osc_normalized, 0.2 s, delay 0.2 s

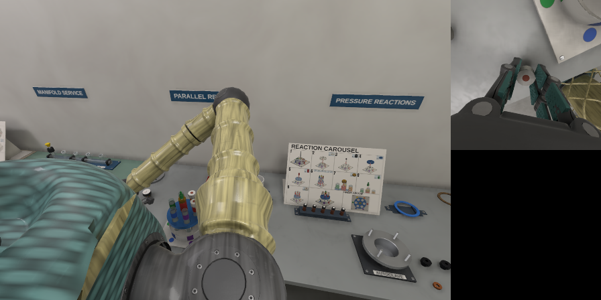R 500 156 43, 0 0 -100, -82 -57 0, 28. Base. Camera -48 -234 789, 84 4 -54, 3 -100 -4

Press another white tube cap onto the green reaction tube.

[0.056, -0.124, 0.273, -0.005, 0.003, -0.085, 0.75, 0.000, 0.000, 0.000]
